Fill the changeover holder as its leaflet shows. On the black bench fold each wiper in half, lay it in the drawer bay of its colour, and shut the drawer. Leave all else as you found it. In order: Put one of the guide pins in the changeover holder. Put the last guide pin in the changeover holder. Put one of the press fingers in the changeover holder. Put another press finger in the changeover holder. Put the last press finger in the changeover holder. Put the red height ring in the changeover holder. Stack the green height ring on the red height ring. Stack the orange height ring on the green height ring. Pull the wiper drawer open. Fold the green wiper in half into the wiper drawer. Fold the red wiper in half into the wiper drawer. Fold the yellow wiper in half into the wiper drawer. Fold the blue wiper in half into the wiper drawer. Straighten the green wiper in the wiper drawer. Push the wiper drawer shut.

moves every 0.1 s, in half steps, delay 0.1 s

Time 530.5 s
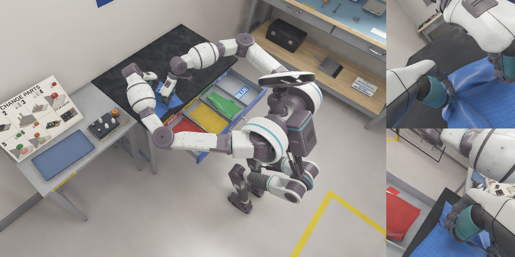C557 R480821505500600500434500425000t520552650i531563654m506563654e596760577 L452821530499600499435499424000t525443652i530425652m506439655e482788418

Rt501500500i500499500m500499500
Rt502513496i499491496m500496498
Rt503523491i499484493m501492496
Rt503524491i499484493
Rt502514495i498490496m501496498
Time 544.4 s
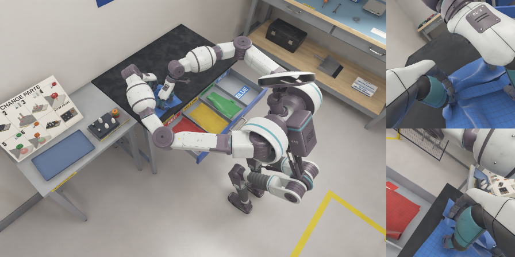C557 R477829505501600500435501424049t521523653i530592655m506593654e594765575 L451824531499600499435499424000t525443652i530425652m506439655e482789418

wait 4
R500502500i500501500
R500504500
hold
hold
Rm500499500
hold
Ri501501500
hold
hold
R500504500t501498500i500503500m500502501
R502504502t501493500i500507500m500506501
R504504504t501488500i500512500m500511500
R504506506t500484499i500516499m500516499
R504504506t500483499i500517499m500518499
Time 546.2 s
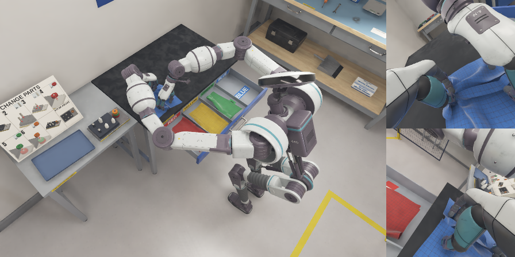C557 R478829506500600500435501424058t522519653i530598655m506596655e594765575 L451824531499600499435499424000t525443652i530425652m506439655e482789418

R504504504500500500500t500493500i500515499m500516500
R504504502t500500501
R504504504t500502500i500501500m500508500
R504504504t500511500i499490501m500497500
R504504504t501521499i499481501m500490500
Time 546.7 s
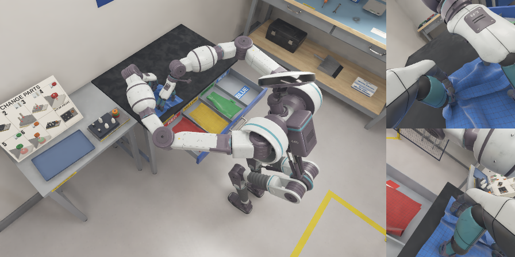C557 R479829507500600500435500424087t521507653i530616653m506613654e596766577 L451824531499600499435499424000t525443652i530425652m506439655e482789418

R504504504t502531497i499476500m500485500
R502504504i500482499m500487500
Rt501513498i500488499m500489500
Rt498486502i501501500m500496501
Rt498479503i501509501m500502501
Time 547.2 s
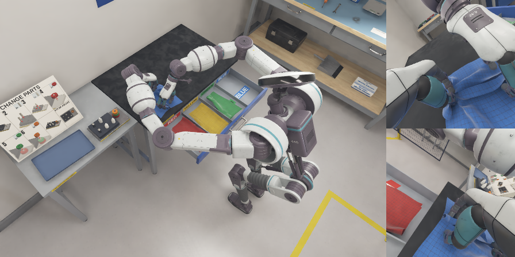C557 R479829508500600500435500424038t523537650i529592654m506599654e596766577 L451824531499600499435499424000t525443652i530425652m506439655e482789418

Rt498478502i501515501m500508501
R502506502t499479500i500518500m500512500
Rt500481500i500515499m500512500
Rt500485499i500512499m500511500
Rt501490499
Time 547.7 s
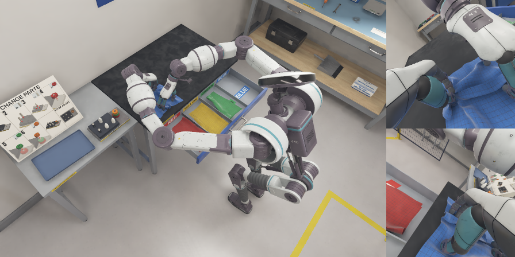C557 R480829508500600500435500424077t521510653i530610655m506606654e597766577 L451824531499600499435499424000t525443652i530425652m506439655e482789418

Rt501494500i500497501
Rt500504501i500493501
Rt500507501i500493501
Ri500496500
Rt500506500i500497500m500504501
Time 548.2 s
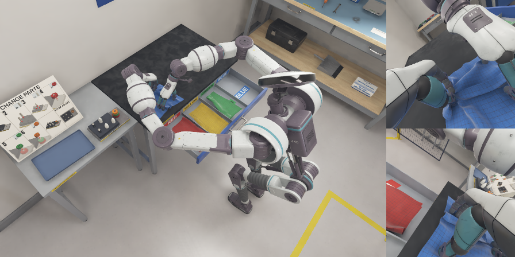C557 R480829508500600500435500424085t521504653i530610655m506609654e597766577 L451824531499600499435499424000t525443652i530425652m506439655e482789418

Ri499497500
Rt500505500i499497500
Rm500503501
Rm500502501
hold
Ri501500500m500502501
Rt500501500i501501500m500501501
hold
Ri500501500
Rt500500501m500501501
Rt500499500
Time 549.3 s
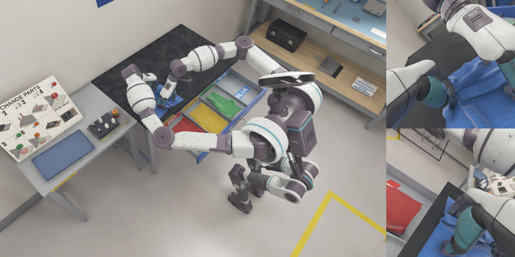C557 R480829508500600500435500424077t521510654i530607655m506608655e597766577 L451824531499600499435499424000t525443652i530425652m506439655e482789418

hold
Rm500501501
Rt500499500
Rm500500501
hold
R500506500502500498500m501500500
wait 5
Rm500499500
hold
hold
R500506502m500499500
hold
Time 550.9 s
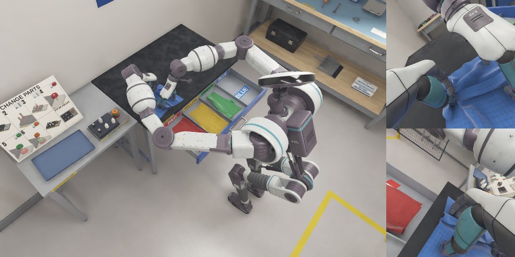C557 R479829508499600500435500424079t521509653i530607655m506608654e597766577 L451824531499600499435499424000t525443652i530425652m506439655e482789418

hold
hold
hold
hold
Rm499498500
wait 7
Rm500498501
hold
Rt500497500i500503500m500500501
R500506502t500494500i500506500m500505500
Rt500491500i500509500m500510500
R500504500t500492500i500508500m500512500
R498504500t500494500m500513500
Rt500496500m500512500
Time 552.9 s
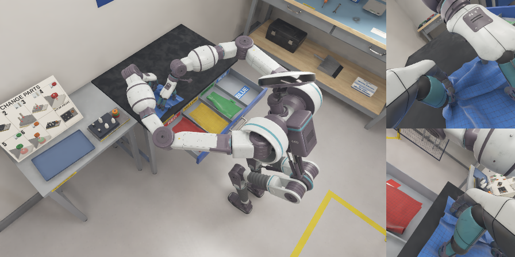C557 R480829508499600500435500424093t521501653i530616655m506612654e597766577 L451824531499600499435499424000t525443652i530425652m506439655e482789418

Rt500498500
Rm500508500
R498504498t501500500
Rt501504500i500498500m500499500
R498504496t501511501i500494501m500494500
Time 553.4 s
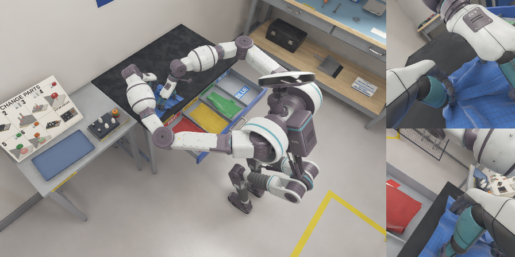C557 R479829508500600500435500424101t521498653i530618655m506621654e596766577 L451824531499600499435499424000t525443652i530425652m506439655e482789418

Rt501518501i499489501m500492500
R498504498t500515501m500492501
Rt500508500i500495500m500495500
R498506498t500503500m500497500
Rt500499500
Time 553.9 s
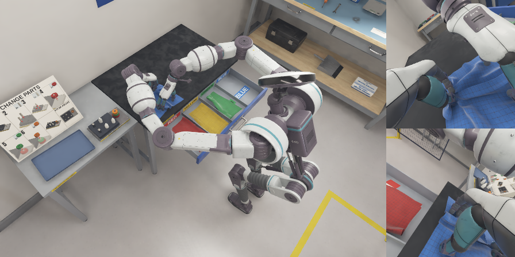C557 R479829507500600501435501424081t521510654i529608656m506614655e596765577 L451824531499600499435499424000t525443652i530425652m506439655e482789418

Ri500500499m500497500
Rt500499499i500501499m500498500
Rt500498499i500502499m500499500
R500504502m500498500
Rt500501500i500499500m500497500
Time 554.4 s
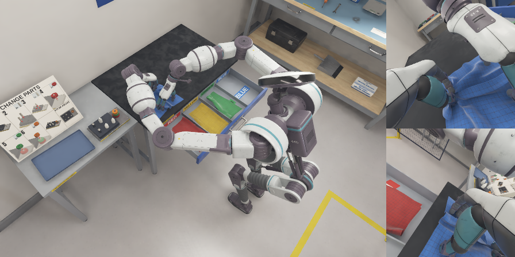C557 R479829507500600501435501424082t521507653i530609655m506612654e596766577 L451824531499600499435499424000t525443652i530425652m506439655e482789418

Rt500501500i500499500
hold
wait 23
R500502500502500498500t500499500
R498502500504502496500i500501500
R496502498506502494500m500499500
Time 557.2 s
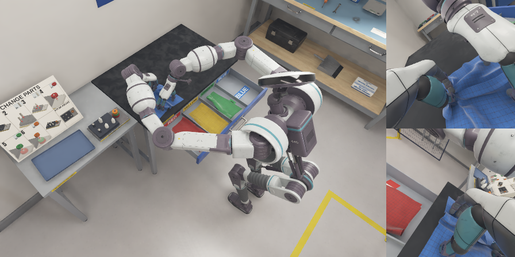C557 R479829507500600501435501424082t521507653i530608654m505611654e596766577 L451824531499600499435499424000t525443652i530425652m506439655e482789418

R496502498506500492500
R494502496506500494500m500499501
R494504494504500496500i500501500
R492506494
R492506492i501502500
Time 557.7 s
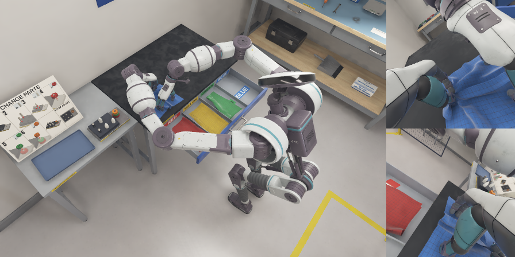C557 R478828506504600505435506425081t521507653i530609654m506608654e592763574 L451824531499600499435499424000t525443652i530425652m506439655e482789418

R490506490
R490506490m500505501
R490504490m500506501
R490504490i500503500m500507501
R491504488
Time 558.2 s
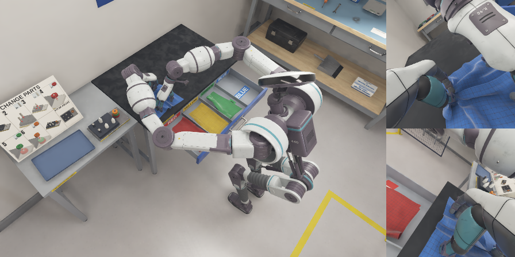C557 R476828504504600505434506425081t521507653i530609655m506606654e590763572 L451824531499600499435499424000t525443652i530425652m506439655e482789418

R490506490m500508501
R492504492
R494504492i499499500m499509501
hold
Rm499508500
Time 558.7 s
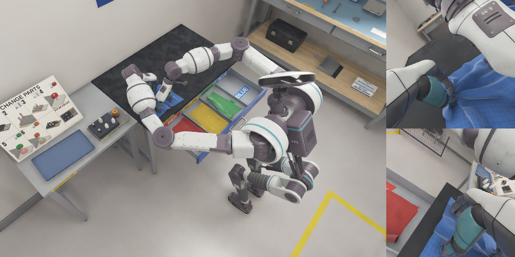C557 R474828503504600505434507425083t521507653i530611655m506608655e589763571 L451824531499600499435499424000t525443652i530425652m506439655e482789418

Ri500499500m500508500
Rm500508500
R500500500500500500500
R500498500
R498494498498500500500m500503500
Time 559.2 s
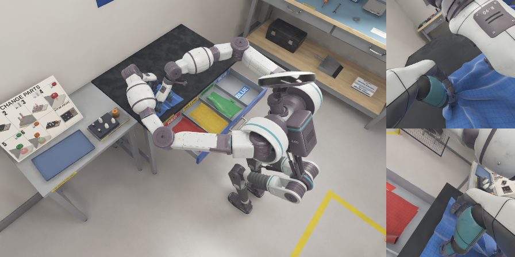C557 R474828502504600505434506425085t521507653i530610655m505613654e589763571 L451824531499600499435499424000t525443652i530425652m506439655e482789418

R498490498496500500500m501500500
R500488500494500502500m501495500
R502492502m500494500
R502496502498500502500
hold
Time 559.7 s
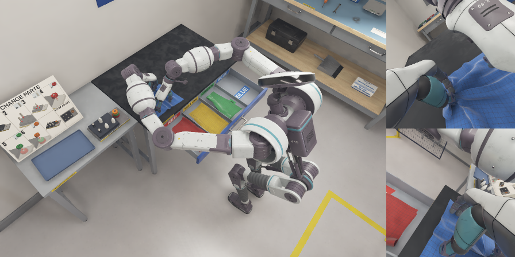C557 R474826502503600502434503425084t521506653i530610655m506612655e589764571 L451824531499600499435499424000t525443652i530425652m506439655e482789418

Rm500499500
hold
R502500502500500502500t500503500i500496500m500496500
R504498504498500504500t500507500i500493500m500493500
Rt500510500i500490500m500490500
R502498502498500502500t500511500i500489500m500489500
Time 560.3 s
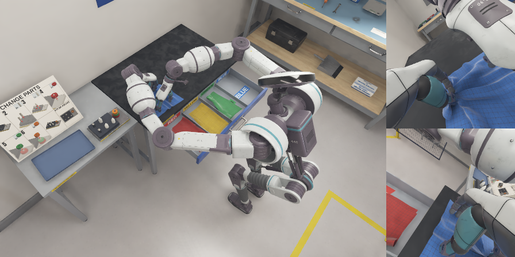C557 R475826502501600501434502425078t521509653i529606655m506607655e591764573 L451824531499600499435499424000t525443652i530425652m506439655e482789418

Rt500511500i500489500m500489500
Rt500510500i500489500m500489500
Rt500509500i500495500m500495500
Rt500502500i500496500m500495500
Rt500502500
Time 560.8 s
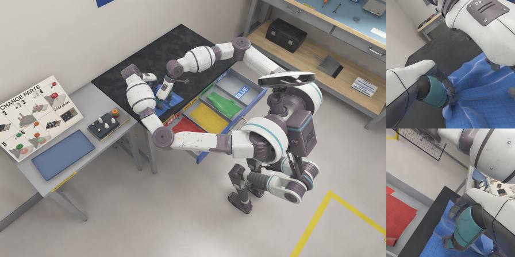C557 R475825503500600500434500425046t522524653i529591655m506591655e591765573 L451824531499600499435499424000t525443652i530425652m506439655e482789418

Rt500501500i500497500
R498502500t501512498i500491499m500496499
Rt500501500i500499500m500499500
R500504500t500499500i500502500m500501500
Rt499495501
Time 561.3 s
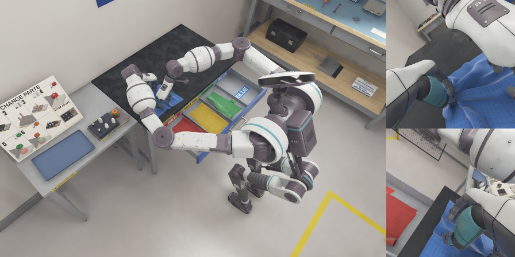C557 R475826503500600500434500425033t522532652i529584654m506587654e591765573 L451824531499600499435499424000t525443652i530425652m506439655e482789418

R500504500m500501500
hold
R500502500
hold
hold
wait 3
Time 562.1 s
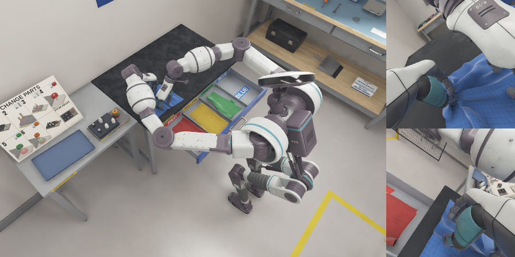C557 R475826503500600500434500425042t521527653i529589654m506589654e591766573 L451824531499600499435499424000t525443652i530425652m506439655e482789418

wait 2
R504498500t500504500i500498500m500498500
R506496502500498500500t500506500i500495500m500495500
R510496502t500506500
R512496503t500504500i500495500m500495500
R512498503t500504499i500498500m500499500
R512500505t501512497i500493498m500496499
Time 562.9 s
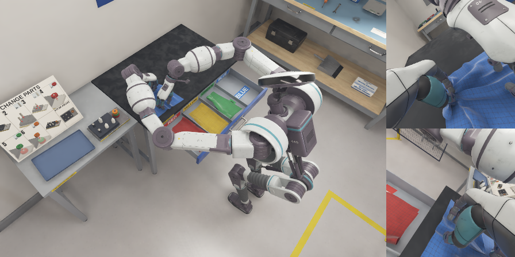C557 R477826503500600500435500424031t521533653i529584654m506584654e593765574 L451824531499600499435499424000t525443652i530425652m506439655e482789418

R508504502t500501500i500499500m500499500
R506506502t500507498i500495499m500497499
R502508500t499494501i500502501m500501500
R500510500e500498500
R500510498m500501501
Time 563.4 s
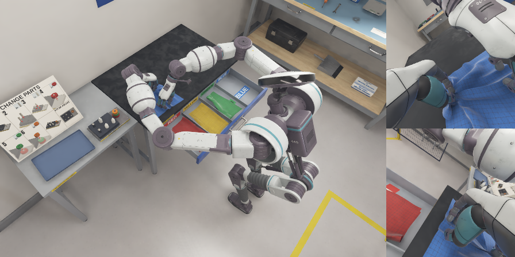C557 R478826504500600500435500424020t522540652i529579654m506581654e594766576 L451824531499600499435499424000t525443652i530425652m506439655e482789418

R500508500
R500506500
R500506500
hold
R500504500
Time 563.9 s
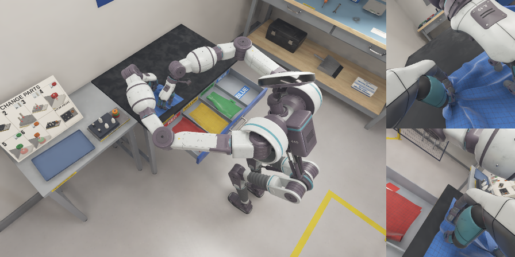C557 R478828504500600500435500424027t521534653i529581654m506582655e594766575 L451824531499600499435499424000t525443652i530425652m506439655e482789418

hold
hold
hold
hold
Ri501501501
R500502500
R500504500
Ri500502500
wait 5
Ri500503501
hold
hold
Rt500498500i501505500m500502500
Rt500494501i501509500m500506500
R498506498t500491501i501514500m500509500
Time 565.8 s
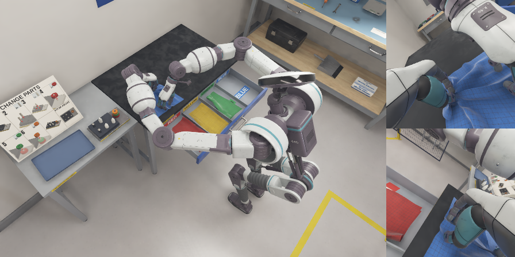C557 R478829504500600500435500424028t521534653i530582655m506582655e594767576 L451824531499600499435499424000t525443652i530425652m506439655e482789418

R498504498t501487501i500518500m500511500
Rt501486500i500515499
Rt501487500i499511499
Rt500490500i499505500
Ri499496501
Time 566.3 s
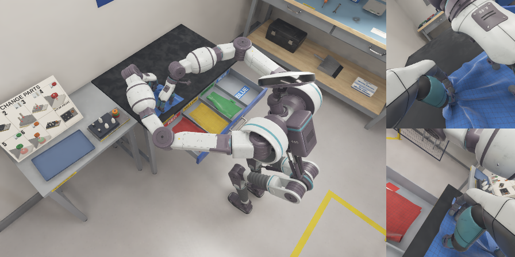C557 R478829503500600500435500424055t522522653i530602654m506593654e594767575 L451824531499600499435499424000t525443652i530425652m506439655e482789418

Rt500501500i500499501m501500500
R500504500t501513499i500493500m500497499
Rt501524497i500488499m500493499
Rt502532493i500481498m500490498
R498504498t501523494i500485498
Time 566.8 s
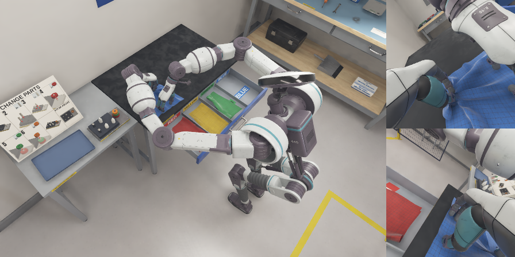C557 R478829503500600500435500424046t522528653i530598654m506591654e594767575 L451824531499600499435499424000t525443652i530425652m506439655e482789418

R498504498t500508498i500491499m500494499
Rt499496502i500499500m500497500
R500504500t499491504i500502501m500498501
Rt499491503i500503501
Rt500494502m500499501
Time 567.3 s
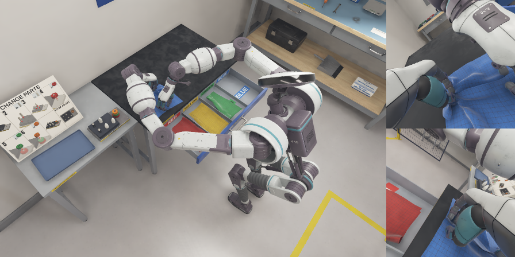C557 R478829503500600500435500424018t522545650i529585653m506582653e593767575 L451824531499600499435499424000t525443652i530425652m506439655e482789418

Rt500496502
Rt500497502i500503501m500500501
Rt500497501
Rm500500501
Rm500499500
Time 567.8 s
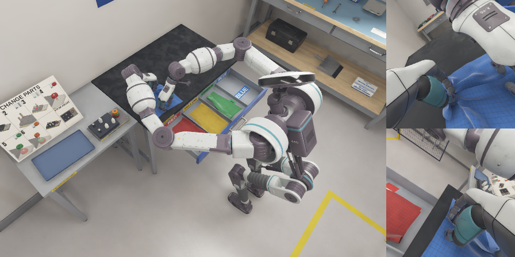C557 R478829503500600500435500424024t522539652i529586654m506581654e593767575 L451824531499600499435499424000t525443652i530425652m506439655e482789418

Rt500497501
hold
hold
hold
hold
hold
hold
Rt500497501
hold
R500506502
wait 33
R500504500502502498500
R498502498506502494500
R496502496510500490500
R494500496510500490500
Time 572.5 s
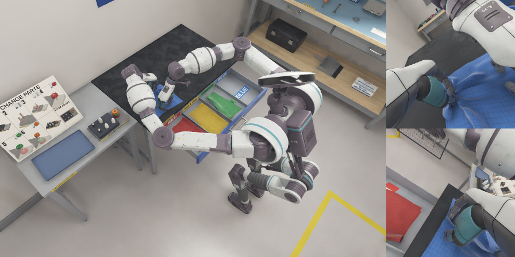C557 R478829503503600503434504425027t522537653i529587654m506581654e592765574 L451824531499600499435499424000t525443652i530425652m506439655e482789418

R492502494508500492500
R492504492t500493500i501499501m500506500
R490504492t500490500i501504501m500509500
R490504490t500488500i501511502m500512501
R489504487t500490500i500516502m500511501
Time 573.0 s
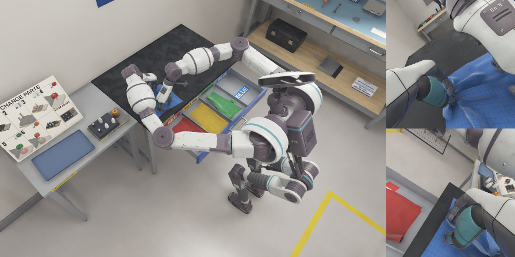C557 R476829501507599507435510425035t521529653i530582654m506586654e588763570 L451824531499600499435499424000t525443652i530425652m506439655e482789418

R489504485t500494500i500517502m500510501
R489506485i500516501m500509500
R489506485i500515500
R487506487i500514500
R487504487i501512500
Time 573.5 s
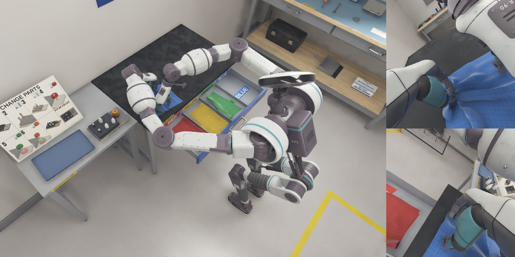C557 R474828498507600507435510425054t521522653i530594654m506598654e586763568 L451824531499600499435499424000t525443652i530425652m506439655e482789418

R489504487m499501501
R492506490m499500501
R494504492m500498501
R494504492i500506501m500498501
Ri500504501m500498500
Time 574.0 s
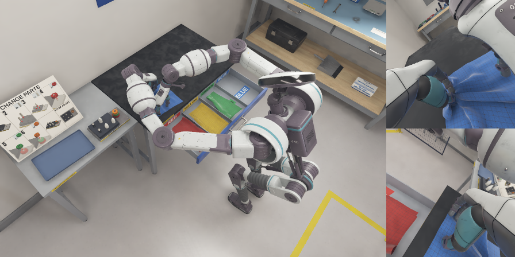C557 R472828496507600507435510425056t521522653i530599654m506596655e584763566 L451824531499600499435499424000t525443652i530425652m506439655e482789418

Ri500503501m500499500
Ri500503501
Ri500503501
R498500500500500500500i500502501
hold
R500498498
R500498498i501500500
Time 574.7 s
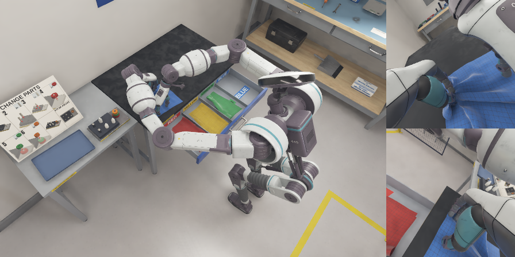C557 R472828496507600507435510425054t521521653i530597656m506595655e583763566 L451824531499600499435499424000t525443652i530425652m506439655e482789418

hold
Ri500497499
Ri499497499
Ri499497499
R500498500m500499500
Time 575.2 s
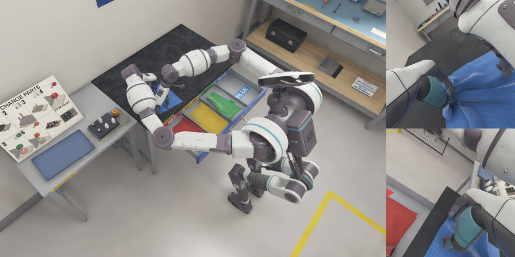C557 R472827496507600507435510425053t521521653i530595655m506595655e583763565 L451824531499600499435499424000t525443652i530425652m506439655e482789418

R502496502498502504500t500504500i500496500m500495500
R508492506494506508500t500505500i500495500
R512492511492508508500m500495500
R513496515492508508500t500504500i500495500m500495500
R513500513494508506500t500504500i500495500m500495500
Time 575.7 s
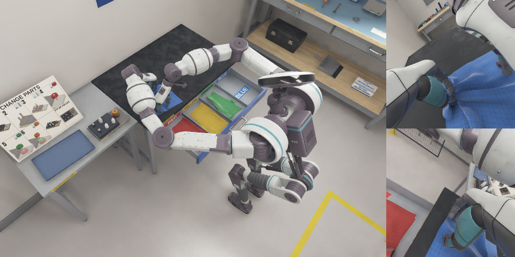C557 R473826497502600503431504428043t521526653i530590655m506589655e587764569 L451824531499600499435499424000t525443652i530425652m506439655e482789418

R512502511496506504500t500504500m500497500
R508502506498504502500t500504499m500498499
R506504506t499500500m500499500
R502506504t500502500i500499500m500499500
R500506500t501508499i500494499m500497500
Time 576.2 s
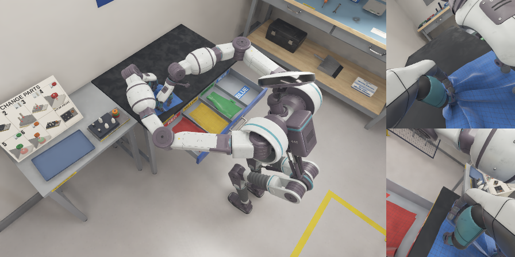C557 R475827499500600500428500430035t521530653i530585655m506585654e592765573 L451824531499600499435499424000t525443652i530425652m506439655e482789418

Rt500501500i501500500m500501500
Ri500501500m500501500
R500500500
hold
hold
hold
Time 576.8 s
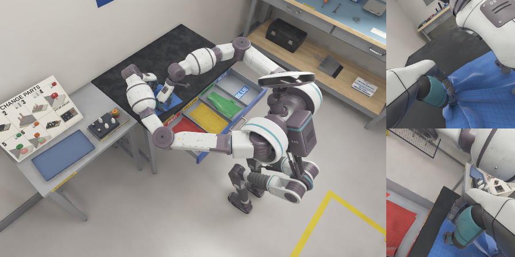C557 R475827499500600500428500430033t521531653i530585654m506585654e592765573 L451824531499600499435499424000t525443652i530425652m506439655e482789418

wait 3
R500500502t500503500i500498500m500497500
R502498502i500499500m500499500
R502498504500498498500t501512498i500493499m500496499
Rt500501500i500498500m500498500
R500502502500500500500t500505499i500497499m500497499
R502504500t501512497i500492498m500495499e502494502
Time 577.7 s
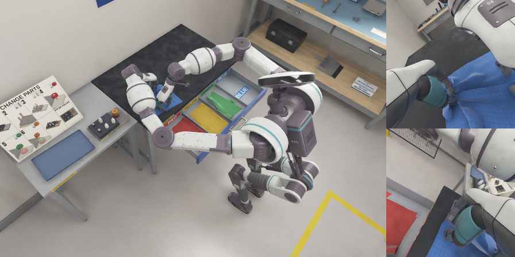C557 R476827500501600500429501430023t522538652i530580654m506582654e592765573 L451824531499600499435499424000t525443652i530425652m506439655e482789418

R502506500t500497501i500501501m500500501
R500506500m500501501
R500506500t499490502
R500504500
R500504500
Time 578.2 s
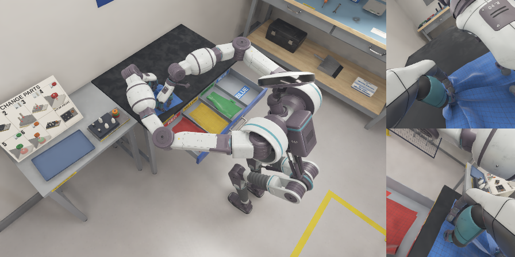C557 R476828500500600500429501430025t522535653i530581655m506581655e592765574 L451824531499600499435499424000t525443652i530425652m506439655e482789418

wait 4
R500502500
hold
R500504500i501500499
hold
R500504500
R500504500
hold
Ri500500501
hold
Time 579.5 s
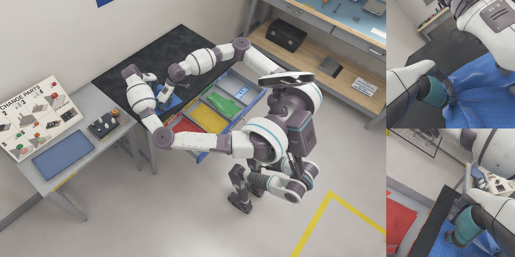C557 R476829500500600501429501430026t522535653i530581654m506581655e592766574 L451824531499600499435499424000t525443652i530425652m506439655e482789418

Ri499501501
hold
hold
Rt500500501
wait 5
Rt500499500
hold
hold
Rt500499499i500502500
hold
hold
hold
hold
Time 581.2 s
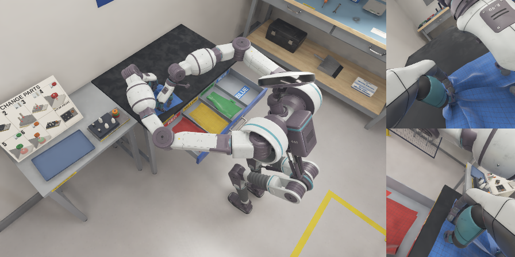C557 R476829500500600500429500430026t521534653i530581654m506581655e592766574 L451824531499600499435499424000t525443652i530425652m506439655e482789418

hold
Rt500500501i501502501
hold
R500504502498500500500
R500506502498500502500
R500506500498500502500t500499500i500502500
R500506500
hold
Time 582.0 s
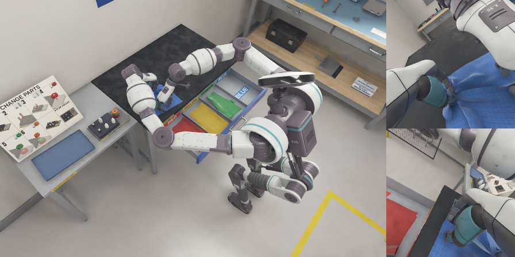C557 R476829500499600499429499430027t521535653i530582655m506581655e593766574 L451824531499600499435499424000t525443652i530425652m506439655e482789418

Ri499499500
hold
hold
Ri500499500
hold
Rt501500500
hold
Ri500499499
hold
hold
R500504500
Ri500501501
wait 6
Rt501501501i500498500m500498500
Rt500505500i500494500m500495500
hold
R498506500500500500500t500507500i500494500m500495500
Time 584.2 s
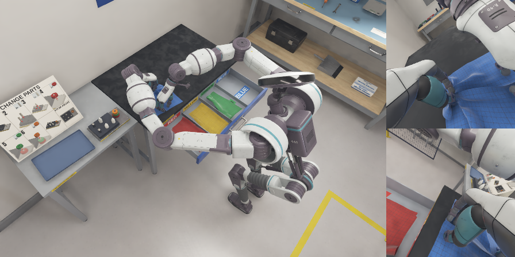C557 R476829500499600499429499430024t521535654i530579655m506579655e593767574 L451824531499600499435499424000t525443652i530425652m506439655e482789418

Ri500494500m500495500
Rt500507500i500494500m500495500
R498506500500500500500t500509499i500493500m500495500
Rt500510499i500493500m500495500
Rt500510499i500493500m500495500
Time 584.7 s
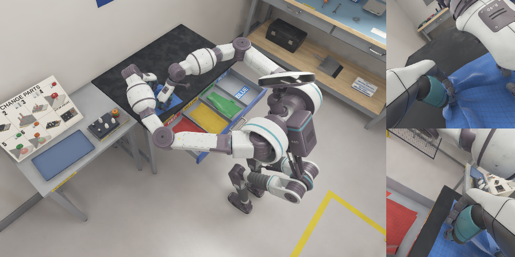C557 R476829500500600499429499430012t521539655i530570655m506571655e592766574 L451824531499600499435499424000t525443652i530425652m506439655e482789418

R500504500t500509499i500492499m500494500
R500504500t500508499m500494500
Rt500508499m500494500
Rt500509499
R500506500t501508497i500495498m500497498
